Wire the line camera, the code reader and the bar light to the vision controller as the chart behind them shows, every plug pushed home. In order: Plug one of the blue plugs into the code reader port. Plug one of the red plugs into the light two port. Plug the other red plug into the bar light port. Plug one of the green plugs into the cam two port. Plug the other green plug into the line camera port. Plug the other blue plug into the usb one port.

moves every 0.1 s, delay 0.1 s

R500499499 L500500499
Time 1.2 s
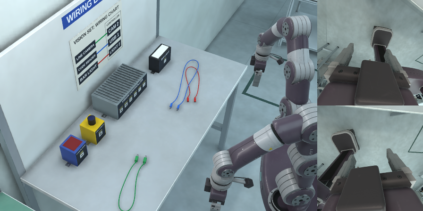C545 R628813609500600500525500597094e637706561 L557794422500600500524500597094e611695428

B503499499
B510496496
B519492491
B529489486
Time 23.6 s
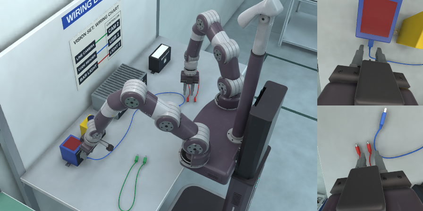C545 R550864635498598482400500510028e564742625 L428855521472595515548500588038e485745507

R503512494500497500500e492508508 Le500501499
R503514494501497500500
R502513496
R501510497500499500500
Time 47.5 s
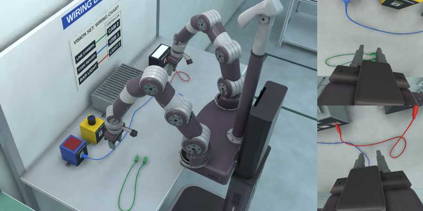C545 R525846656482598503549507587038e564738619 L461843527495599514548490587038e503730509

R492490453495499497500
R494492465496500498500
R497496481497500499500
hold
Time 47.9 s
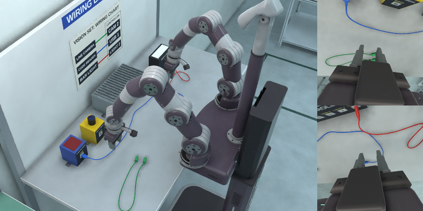C545 R522843638486599498549509587038e563733609 L461843527496599514548489587038e503730509

hold
R501499500
B499500500
B493504501
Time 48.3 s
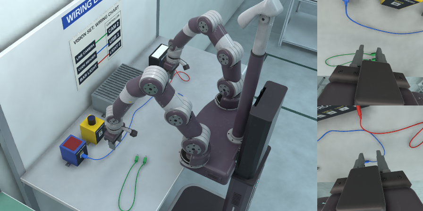C545 R521843638486599496549510587038e563733608 L461843527496599514548489587038e503730509

B484509503
B480510503
B485507502
hold
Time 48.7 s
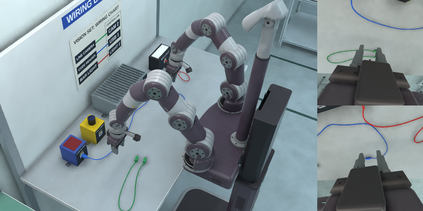C545 R525842631486599496548510587038e566733603 L465843519495599515548489587038e507730503

hold
hold
hold
hold
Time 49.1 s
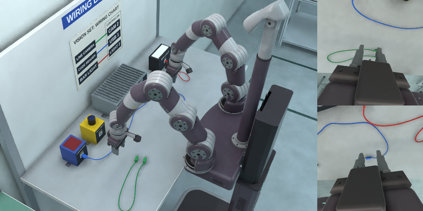C545 R524843631486599496548510587038e566733602 L465844520496599514548490587038e507730502

L504499498500502500486
L507504503499510500500
L511508509497520500500
L515511512496527500500
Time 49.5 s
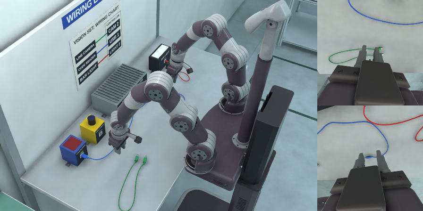C545 R525842631486599496548510587038e567733602 L467845520497599513557491582024e507730502

L518512512496531500500
L519511512497532500500
L518511512497532501500
L518512512496532502500
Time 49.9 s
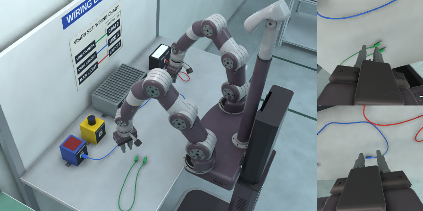C545 R525843631486599496548510587038e567733602 L474850526502600508588495547024e506732508

L517513513496532502500
L518517514497532502500
L518521514498529502500
L515523510499520502500
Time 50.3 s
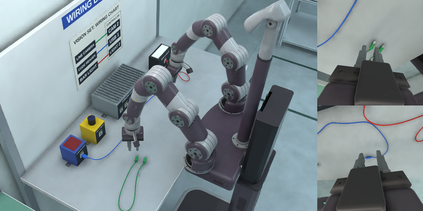C545 R525843631486599496548510587038e567733602 L482857532501600501600499500024e506735516

L510520507500511501500
L506512503500504501500
L502504501
hold
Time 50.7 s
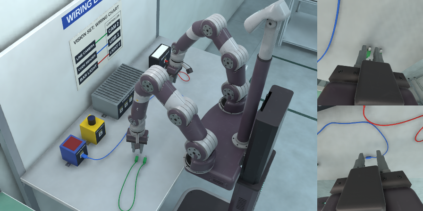C545 R525843631486599496548510587038e567733602 L485865535500600500599500485024e504741523

L501499499
hold
hold
L501506500500501500500
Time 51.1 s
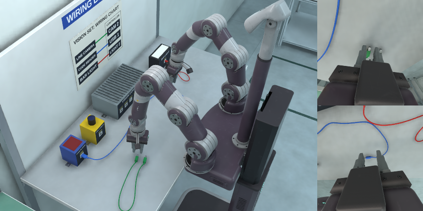C545 R525843631486599496548510587038e567733602 L486865535499600500599501486024e504741523

L501513500500503500500
L501515500
L500513500500501500500
L501510499
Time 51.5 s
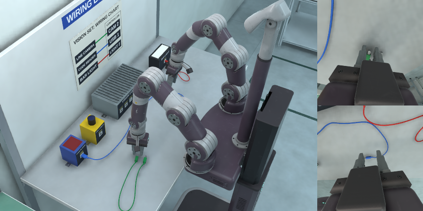C545 R525843631486599496548510587038e567733602 L486870535500600500599500483024e501744525

L501506499
hold
hold
L501500499500500500495
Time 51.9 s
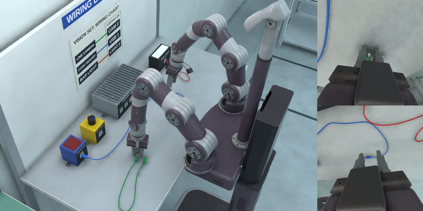C545 R525843631486599496548510587038e567733602 L486873535500600500598500482024e499747526

hold
hold
L500499500
L500499500501500500481
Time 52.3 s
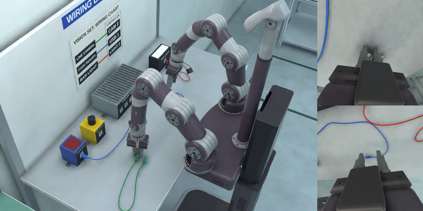C545 R525843631486599496548510587038e567733602 L486873535500600500598500482019e499747526

hold
L501499499
hold
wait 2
L500480502500499500500
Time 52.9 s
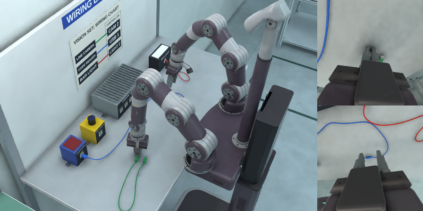C545 R525843631486599496548510587038e567733602 L486873535500600501598500483007e499747526

R499499497499500501500 L500461505499497498500
R492499483495500505500 L501456514499489493500
R484500467490501510500 L500462524499481488500
R478500455486502514500 L499477529501475484500
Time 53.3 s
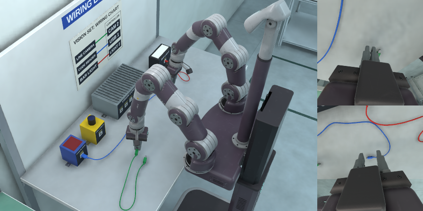C545 R523843628483598493548515587038e566733601 L486860538504600500599496490007e506738523

R474499449484502516500 L499493531503471482500
R473498448483502516500 L499500532505469481500
R473497447482502517500 L499501532508468482500
R473496448482503517500 L499500533510468483500
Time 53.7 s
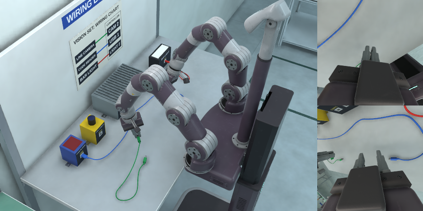C545 R512843607462589473545543579038e566735598 L485855551527596508591472530007e502742524

R474498449483504516500 L498499534512469484500
R473504452485504514500 L496499536514469485500
R472509458488503511500 L494499536515469487500
R477513471493501507500 L493498532512475491500
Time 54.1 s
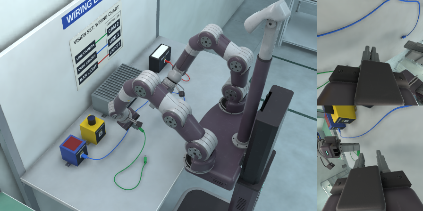C545 R500844586443570457536568563038e562742594 L484855567538584538559446560007e495749524

R485513483 L494498526509484495500
R493508492 L498498516505492498500
L500498506502497499500
L501499501
